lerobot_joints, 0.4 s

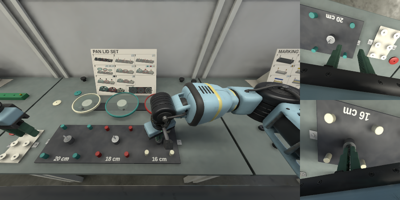R joints 108 21 -94 117 -98 87 -110, 374 -38 55, 0 0 -100, -43 90 0, 4. L joints 113 92 -82 124 94 -96 32, 348 450 148, 0 0 -100, 0 100 0, 40. Torso joints 434. Base. Head 0 46. Camera 180 0 495, 70 0 -72, 0 -100 0
{"right_j1.pos": 107.6, "right_j2.pos": 21.4, "right_j3.pos": -93.9, "right_j4.pos": 116.7, "right_j5.pos": -97.8, "right_j6.pos": 87.3, "right_j7.pos": -109.7, "right_grip.pos": 4, "left_j1.pos": 112.5, "left_j2.pos": 92.2, "left_j3.pos": -81.7, "left_j4.pos": 123.9, "left_j5.pos": 94.0, "left_j6.pos": -95.7, "left_j7.pos": 31.8, "left_grip.pos": 37, "t1.pos": 433.6, "forward.pos": 0.0, "left.pos": 0.0, "turn_left.pos": 0.0, "pan.pos": -0.1, "tilt.pos": 45.9}

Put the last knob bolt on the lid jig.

{"right_j1.pos": 107.5, "right_j2.pos": 21.4, "right_j3.pos": -94.0, "right_j4.pos": 116.6, "right_j5.pos": -98.0, "right_j6.pos": 87.3, "right_j7.pos": -109.7, "right_grip.pos": 15, "left_j1.pos": 112.5, "left_j2.pos": 92.2, "left_j3.pos": -81.7, "left_j4.pos": 123.8, "left_j5.pos": 94.0, "left_j6.pos": -95.7, "left_j7.pos": 31.8, "left_grip.pos": 37, "t1.pos": 433.5, "forward.pos": 0.0, "left.pos": 0.1, "turn_left.pos": 0.0, "pan.pos": -0.1, "tilt.pos": 45.9}
